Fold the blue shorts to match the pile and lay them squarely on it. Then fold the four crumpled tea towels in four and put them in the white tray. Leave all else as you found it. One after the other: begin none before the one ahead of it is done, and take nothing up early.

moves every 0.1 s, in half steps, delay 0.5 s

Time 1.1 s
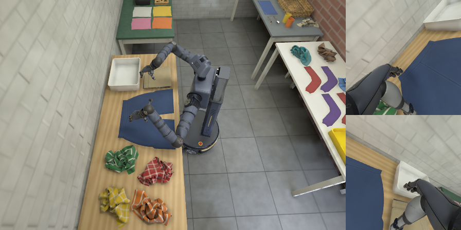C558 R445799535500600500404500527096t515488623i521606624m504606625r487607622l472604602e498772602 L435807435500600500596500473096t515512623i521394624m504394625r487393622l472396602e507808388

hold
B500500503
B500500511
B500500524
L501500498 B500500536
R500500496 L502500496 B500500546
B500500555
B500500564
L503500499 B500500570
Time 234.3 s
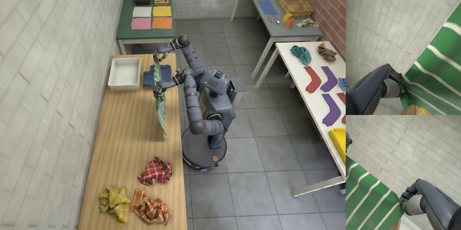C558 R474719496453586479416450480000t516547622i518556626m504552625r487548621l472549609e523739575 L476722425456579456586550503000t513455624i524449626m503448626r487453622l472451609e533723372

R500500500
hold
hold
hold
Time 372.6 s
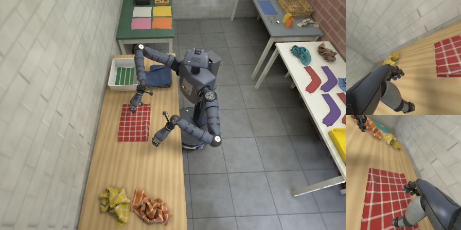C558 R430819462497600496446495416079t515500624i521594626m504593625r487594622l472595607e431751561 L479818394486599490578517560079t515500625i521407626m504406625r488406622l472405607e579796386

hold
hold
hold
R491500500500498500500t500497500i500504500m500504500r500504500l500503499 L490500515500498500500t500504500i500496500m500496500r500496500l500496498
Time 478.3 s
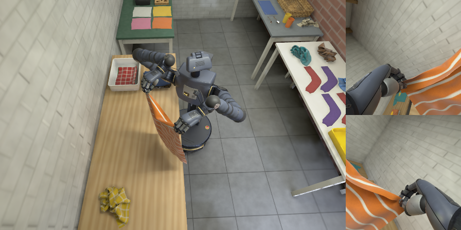C558 R455718440460587470431450448000t518548621i523562626m504559626r487553622l472554609e441719521 L495718373455587479578550538000t515447623i521432625m504434625r488441621l473435609e595745402

B495501432
B495501438
Lr500499500 B496501443
L503500499 B496501449
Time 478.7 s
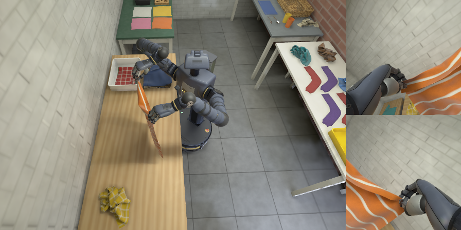C558 R442718463455587479421450464000t518548621i523562626m504559626r487553622l472554609e447719548 L467718389452587488584550520000t516447623i521432625m504434625r488440621l473435609e567746397

B497501455
R501500498 Lr500501500 B498501462
R502500496 B498501470
L502500496500498500500 B499501477
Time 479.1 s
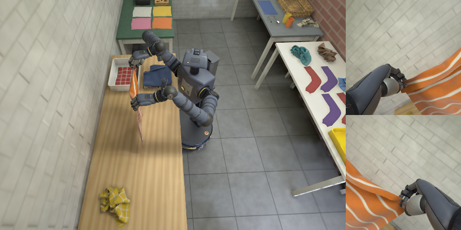C558 R435718489451587488416450481000t518548621i523562626m504560626r487553622l472554609e456719569 L444718411450587499587550502000t516447623i521432625m504434625r488441621l473435609e545745397

Lr500499500 B499501486
R501498498 L504498497
hold
Lr500501500
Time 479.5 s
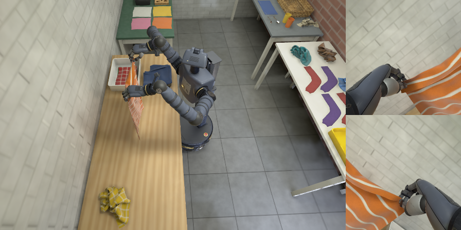C558 R433718501450587493414450489000t517548621i523562626m504560626r487553622l472554609e463719580 L434718423450587504586550494000t516447623i521432625m504434625r488441621l473435609e532746400

hold
L500500500
Lr500499500
R502500501
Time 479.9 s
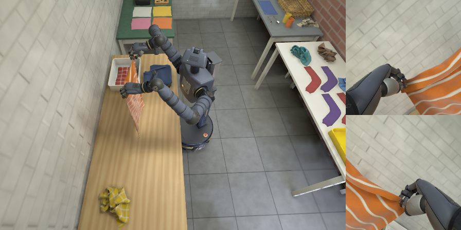C558 R433718504450587494414450491000t517548621i523562626m504560626r487553622l472554609e464719582 L433718425450587504586550493000t516447623i521432625m504435625r488440621l473435609e530745400

L500500500
Lr500501500
hold
B500500500
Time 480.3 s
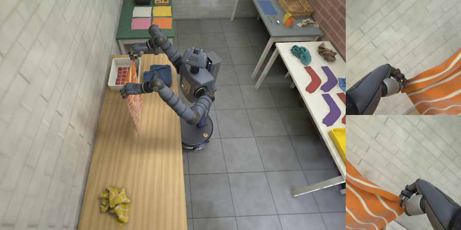C558 R433718504450587495414450491000t517548621i523562626m504560626r487553622l472554609e464719582 L433718425450587504586550493000t516447623i521432625m504435625r488441621l473435609e530745400

Lr500499500
hold
hold
Lr500501500
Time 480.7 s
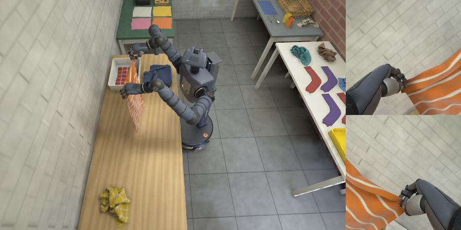C558 R433718504450587495414450491000t517548621i523562626m504560626r487553622l472554609e464719582 L432718425450587504586550493000t516447623i521432625m504435625r488441621l473435609e530746400

hold
hold
Lr500499500
hold
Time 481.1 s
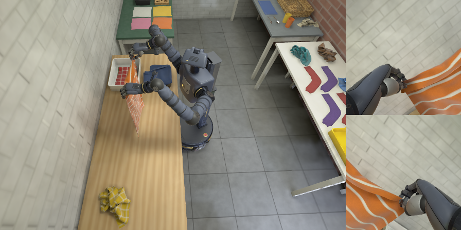C558 R433718504450587495414450491000t517548621i523562626m504560626r487553622l472554609e464719582 L433718425450587504586550493000t516447623i521432625m504435625r487440621l473435609e530746400

hold
Lr500501500
hold
hold
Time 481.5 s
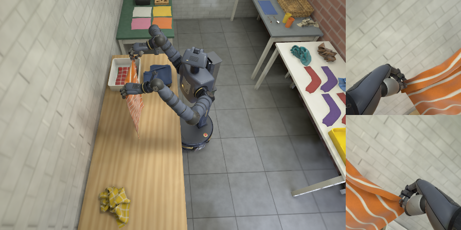C558 R433718504450587495414450491000t517548621i523562626m504560626r487553622l472554609e464719582 L433718425450587504586550493000t516447623i521432625m504435625r487440621l473435609e530745400

R491500500 L492502498r500499500
R480500499501500503500 L481506497501500503500
R468502497500500504500 L466512496500498504500
R460502496499500506500 L458514495499498506500r500501500
R455502496499500506500 L454514493499498506500
R455502496499500506500 L454514493502498505500
R456500494499500506500 L456514494502500505500r500499500
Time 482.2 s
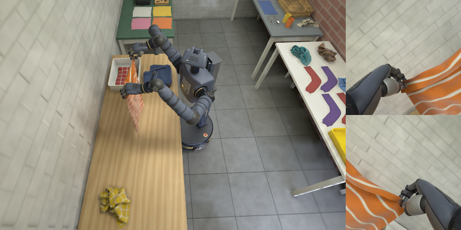C558 R431718503450586495414449491000t517548621i523562626m504560626r487553622l472554609e464720582 L431719425450586505586551493000t516447623i521432625m504435625r487440621l473435609e529746400

R455500496500502504500 L456514494499498506500
R455502496499502506500e492506498 L456514494499498506500
R458502495499500506500e494506499 L456514494501498507500r500501500
R457500496499500506500e490508497 L456512494501498507500
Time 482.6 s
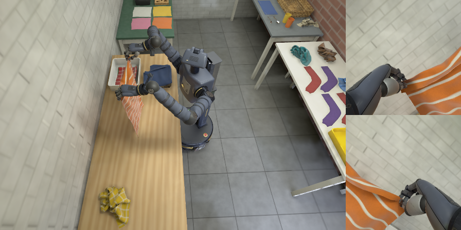C558 R423719502447584494416446491000t517548621i523562626m504560626r487553622l472554609e461722582 L422721423447584504584554494000t516447623i521432625m504435625r488441621l473435609e524748402

R455500496499500506500e488510496 L456514494499498506500
R455502496499500506500 L456514494499498506500r500499500
R457502496499500506500 L456516494501498507500
R457502496499500506500 L456514494
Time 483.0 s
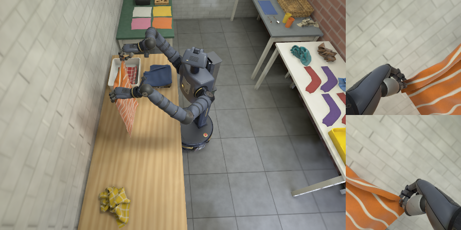C558 R413719501443582495418443492000t517548621i523562626m504560626r487553622l472554609e459724581 L413724422443582504582557495000t516447623i521432625m504435625r487440621l473435609e519750404

R455500496499500506500 L456512494499498506500r500501500
R455500496499500506500 L455514496499498506500
R458502495499500506500 L454516493501498507500
R458502495499500506500 L454514493501498507500r500499500e474502525
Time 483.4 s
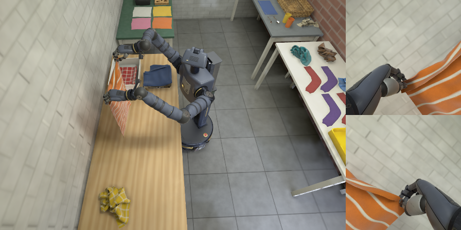C558 R404719500440580494421440492000t517548621i523562626m504560626r487553622l472554609e456726580 L403728420440580503580560496000t516447623i521432625m504435625r487441621l473435609e513753407

R458500495499502506500 L458512495
R466500496e497502492 L467508495500500504500
R476500499500500504500 L475508496500500504500
R489498499 Lr500501500
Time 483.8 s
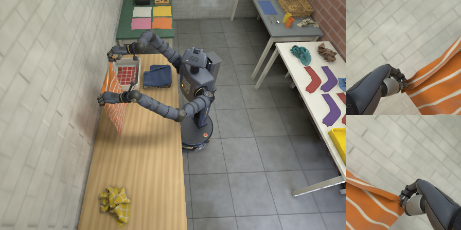C558 R393719499436577494424436492000t518548621i523562626m504560626r487553622l472554609e453728579 L392731419436577502577564497000t516447623i521432625m504434625r487441621l473435609e507754412

L498500499499498502500
hold
Lr500499500
hold
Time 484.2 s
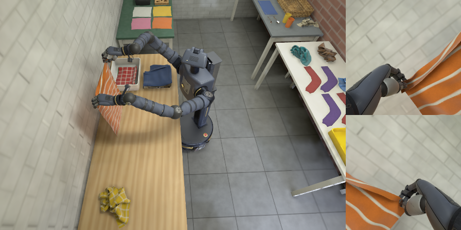C558 R385719498434575494426433493000t518548621i523562626m504560626r487553622l472554609e452729577 L384733418434575502575566497000t516447623i521432625m504434625r487440621l473435609e502755418

hold
Lr500501500
L501498503r500502500
hold
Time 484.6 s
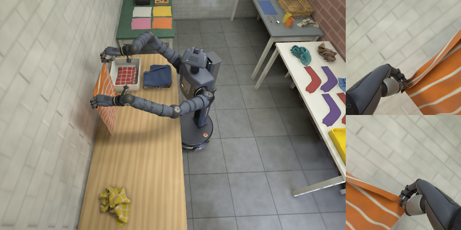C558 R385719498433574494426433493000t518548621i523562626m504560626r487553622l472554609e452730577 L384733417433574502574567498000t516447623i521432625m504434625r487441621l473435609e502755418

Lr500499500
Lr500497501
hold
Lr501500500
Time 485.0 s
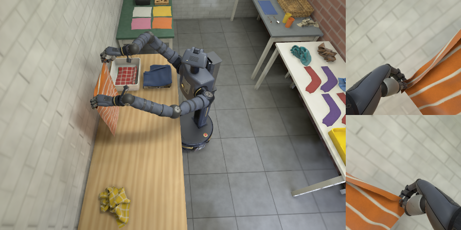C558 R385719498433574494426433493000t518548621i523562626m504560626r487553622l472554609e452730577 L384734418433574502574567498000t516447623i521432625m504434625r487440621l473435609e502755418

Lr500501499
hold
Lr500502499
hold
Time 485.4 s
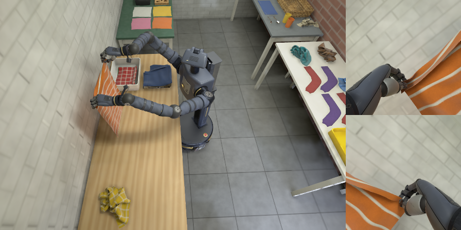C558 R385719498433574494426433493000t518548621i523562626m504560626r487553622l472554609e452730577 L384733418433574502574567498000t516447623i521432625m504434625r487439621l473435609e502755418

hold
hold
hold
hold
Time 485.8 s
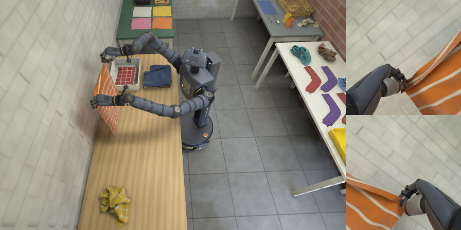C558 R385719498433574494426433493000t518548621i523562626m504560626r487553622l472554609e452730577 L384733418433574502574567498000t516447623i521432625m504434625r488440621l473435609e502755418

hold
hold
hold
hold
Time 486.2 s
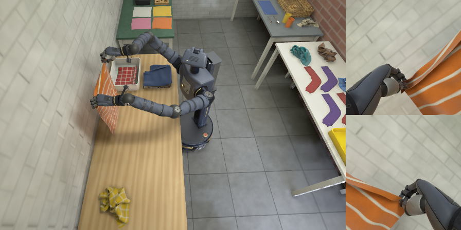C558 R385719498433574494426433493000t518548621i523562626m504560626r487553622l472554609e452730577 L384733418433574502574567498000t516447623i521432625m504434625r488441620l473435609e502755418

hold
R506512501499500497500 L505512498501500498500
R513524502500500496500 L513524496500500496500
R524534501501500494500 L525536495501502494500
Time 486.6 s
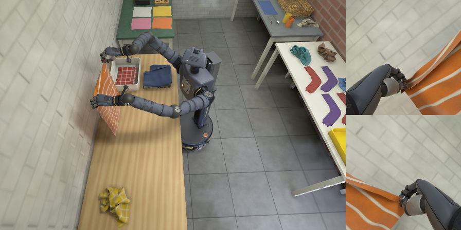C558 R385719498433574494426433493000t518548621i523562626m504560626r487553622l472554609e452730577 L384733418433574502574567498000t516447623i521432625m504434625r488441620l473435609e502755418

R536538500500500491500 L538540496500502491500
R547536501501500489500 L547538496499500488500
R554530500502500487500 L555528498499500488500
R556524499502500487500e511490505 L556526499499500488500
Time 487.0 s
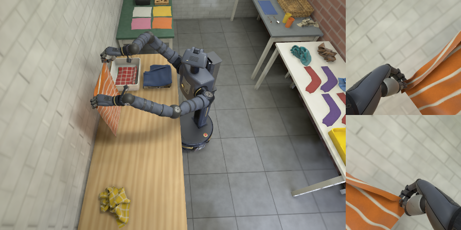C558 R385721498434575494425434493000t518548621i523562626m504560626r487553622l472554609e451730578 L384735418434575502575566498000t516447623i521432625m504434625r488441620l473435609e503756415

R555526498501500489500e511490505 L556528499500500487500
R553530497501500489500 L552532499500500487500e543504468
R549534500502500487500 L549536500501502489500
R547538501502500487500 L547536499501502489500
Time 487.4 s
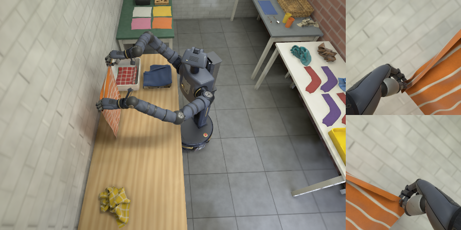C558 R394729498439579494421439493000t518548621i523562626m504560626r487553622l472554609e451731580 L393743417439579502579561498000t516447623i521432625m504435625r488441620l473435609e511760405

R547538499502500487500 L547538499500500487500
R547538499502500487500 L545540500500500487500
R546540498502500487500 L545540500499500488500
R545542500502500487500 L546542498499500488500
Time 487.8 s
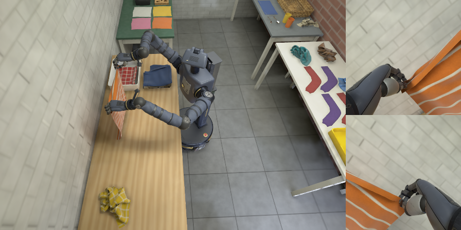C558 R405736498446584495416446492000t518548621i523562626m504560626r487553622l472554609e453730581 L405750417446584501584554498000t516447623i521432625m504435625r488441620l473435609e520762398

R545542500502500487500e501498498 L543542499499500488500
R543542499501500489500e502498496 L543542499499502488500
R543542499500500491500e498500495 L543542499501502489500
R543544499500500491500e496502494 L543544499501500489500
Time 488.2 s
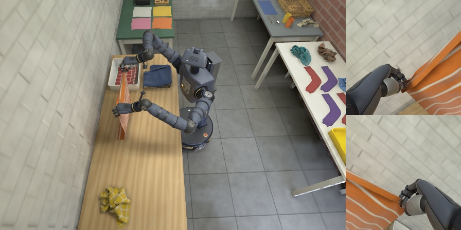C558 R416744498453588496412453491000t518548621i523561626m504560626r487553622l472554609e452730581 L415758417453588502588547498000t516447623i521432625m504435625r488441620l473435609e527765393

R543546499501500489500e507490495 L543546499500500491500
R541546498503500490500e515482496 L542546501500500491500
R541544498502500492500e511488492 L540544500500500491500
R540544500500500491500e501498489 L541544498500500491500
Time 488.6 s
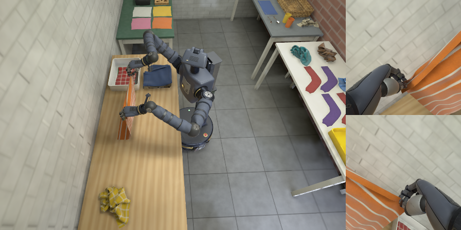C558 R427755498461592496408461491000t518548621i523561626m504560626r487553622l472554609e452730581 L426769417461592501592539497000t516447623i521432625m504435625r488441620l473435609e535769389

R540546500501500489500 L540546500501500489500
R540546500503500490500 L540548500501500489500
R540546500502500492500 L540546500498500490500
R541546498500500491500 L541546498499500493500
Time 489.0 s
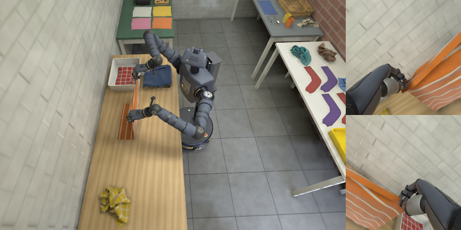C558 R435763497466594497406466491000t518548621i523561626m504560626r487553622l472554609e454728580 L434778417466594501594534497000t516447623i521432625m504435625r488441620l473435609e542772386

R541546498500500491500 L540546500499500493500e537510494
R540546500502500492500 L540546500500502491500e538508495
R540546500502500492500 L540546500500502491500
R541546498500500491500 L541546498500500491500
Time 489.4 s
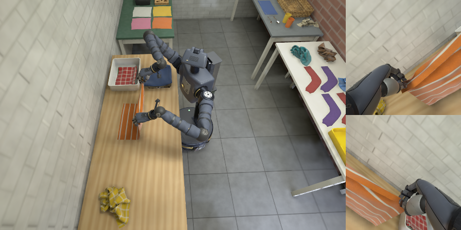C558 R444774498473596498404472491000t517547621i523561626m504560626r487553622l472554609e453728576 L443788416473596501596527497000t516447623i521432625m504435625r488441620l473435609e550776384

R541544498499500493500 L541546498499500493500
R540546500501500494500e501496467 L540546500499500493500
R540544500502500492500 L538544499500500491500
R531536500 L531536500
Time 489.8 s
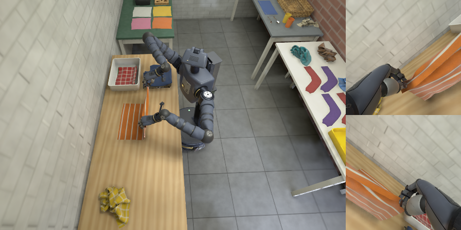C558 R454785497479598498403479491000t517547621i523561626m504560626r487553622l472554609e452729571 L453799416479598501598521497000t516447623i521432625m504435625r488441620l473435609e558778383

R522526500500500496500 L522528500500500496500
R511514501 L511514501
R504504502501500498500
hold
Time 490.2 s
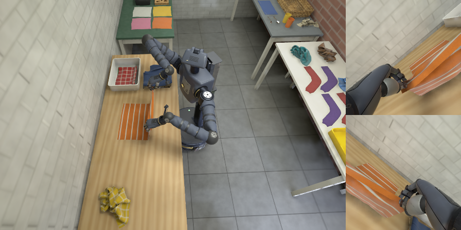C558 R463795497484599498402484491000t517547621i523561626m504560626r487553622l472554609e451729564 L462809416484599501599516497000t516447623i521432625m504435625r488441620l473435609e565781383

R500500500
hold
hold
hold
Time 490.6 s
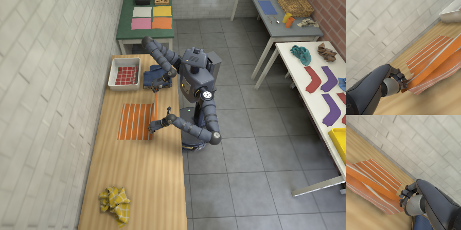C558 R466798497486599498401486491000t517547621i523561626m504560626r487553622l472554609e451729561 L465813416486599501599514497000t516447623i521432625m504435625r488441620l473435609e568782383

hold
hold
R491502500 L489500499
R478508500501502498500 L476502499501502498500
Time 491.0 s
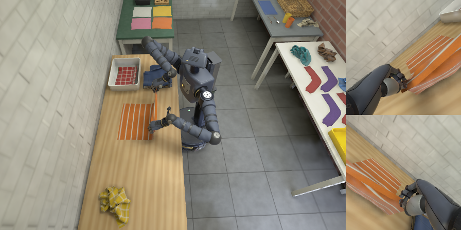C558 R466799497486599499401486491000t517547621i523561626m504560626r487553622l472554609e451729561 L465813416486599501599514497000t516447623i521432625m504435625r488441620l473435609e568782383

R462514501499504497500 L460506500499504497500
R452518503499504497500 L450506502499504497500
R445516502499504497500 L447506503499502497500
R446516500499504497500 L450506502499502497500
R446514500500502496500 L453508501500502496500
R445512502 L455508500500500496500e452494507
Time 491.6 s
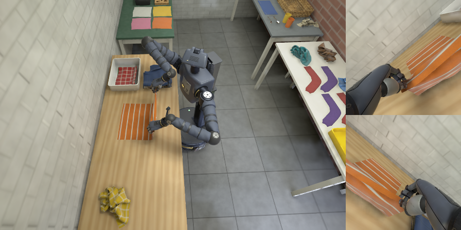C558 R462800497487599499401487492000t517547621i523561626m504560626r487553622l472554609e449732563 L460813416487599501599513495000t516447623i521432625m504435625r488441620l473435609e563782382

R445512502500500496500 L457510501500500496500e458494508
R447514503500500496500 L459510502500500496500e457494510
R447518503500500496500e492522525 L460514500498500495500
R448518501500500496500 L460514500
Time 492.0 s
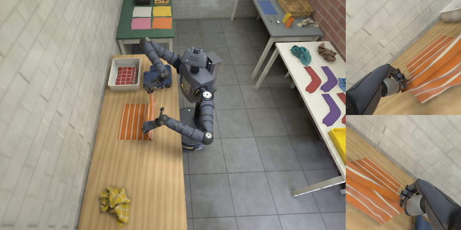C558 R450804497490599499401490494000t517547621i523561626m504560626r487553622l472554609e444738568 L449815416490599501599510494000t516447623i521432625m504435625r488441620l473435609e551782383

R451524500500500496500 L462520501499500497500
R453530501499500497500 L463524502500500496500
R454532502499500497500 L466526501500500496500
R457534501500500496500 L466526501499500497500
